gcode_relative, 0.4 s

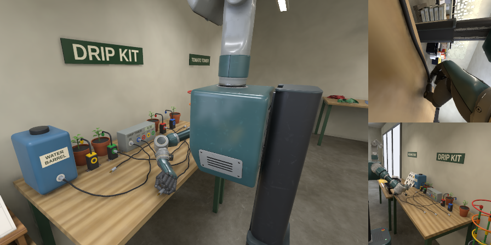R 305 -12 1, 3 71 -70, -100 6 1, 2, tips 18 34 105, 19 60 107, 7 43 72, -10 40 63, -21 39 57. Base. Camera -75 457 513, 48 -82 -31, -86 -51 2

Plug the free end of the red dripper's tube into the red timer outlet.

G91 G1 X4.5 Y-3.5 Z26.1 A0.8 B-0.6 C-4.5 S0.0
M100 (middle) 0.1 0.1 -4.6
M100 (ring) 0.1 -0.1 -4.3
M100 (little) 0.1 0.1 -2.9
